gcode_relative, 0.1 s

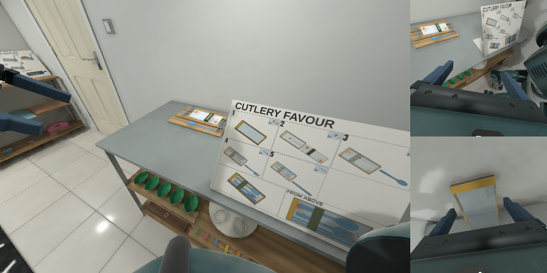R 220 -790 149, -45 -61 -65, -81 59 1, 107. L 376 220 320, 18 -78 -60, -98 -21 -2, 110. Base. Head -9 37. Camera 115 -14 425, 79 -13 -60, -16 -99 0

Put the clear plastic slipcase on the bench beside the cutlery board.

T1 G91 G1 X0.9 Y0.3 Z-7.9
